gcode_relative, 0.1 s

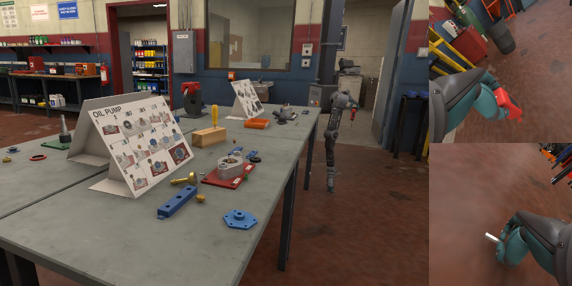R 6 -347 27, 7 16 -98, -39 -90 -17, 0, tips 18 35 106, 19 56 108, 6 45 63, -10 43 56. L 500 221 705, 0 0 -100, -91 42 0, 36, tips 15 -21 124, 21 -71 125, 4 -72 125, -12 -64 121. Base. Camera -1407 -2591 1237, 12 95 -29, 99 -12 1

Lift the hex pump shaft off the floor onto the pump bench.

T1 G91 G1 X0.5 Y0.0 Z1.6 A0.0 B0.0 C0.9 S0.0
T2 G91 G1 X0.0 Y0.0 Z0.0 A0.0 B0.0 C0.0 S20.7
